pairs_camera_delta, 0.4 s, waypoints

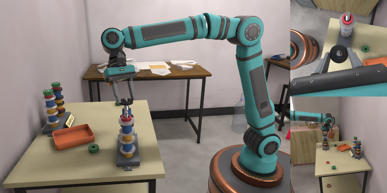R -73 8 824, 23 97 -4, -87 18 -47, 50. Camera 489, -1 -94 -35

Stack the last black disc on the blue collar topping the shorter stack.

position x=+0 y=+23 z=+9 rotation rx=+0.1 ry=+0.0 rz=+0.1 grip=-9
